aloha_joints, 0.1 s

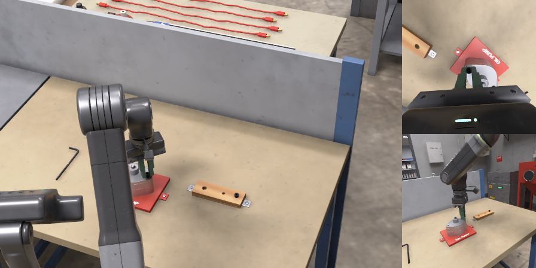R joints -30 42 82 0 56 166, 542 203 90, 0 0 -100, -69 72 0, 12. Torso joints 481. Base. Camera -619 -512 1443, 67 31 -67, 38 -92 -5
[-0.523, 0.725, 1.439, 0.001, 0.978, 2.896, 0.11, 0.481, 0.000, 0.000, 0.000]

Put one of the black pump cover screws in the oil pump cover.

[-0.522, 0.722, 1.444, -0.001, 0.969, 2.898, 0.24, 0.481, 0.000, 0.000, 0.000]
